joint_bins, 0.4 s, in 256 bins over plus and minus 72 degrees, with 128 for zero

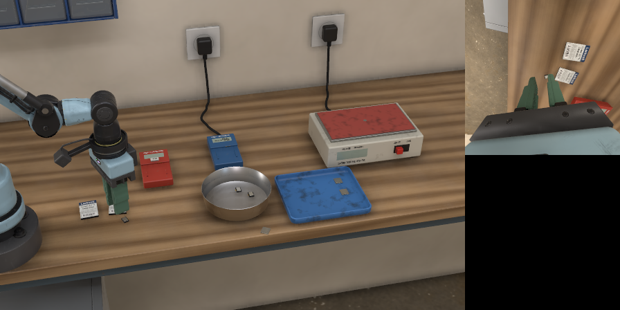R joints -2 -9 137 0 90 -20, 232 8 61, 0 -1 -100, -38 92 0, 23. Camera 267 -1036 883, 15 80 -57, 98 -20 -2

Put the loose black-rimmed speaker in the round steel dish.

126 137 138 128 128 130 63
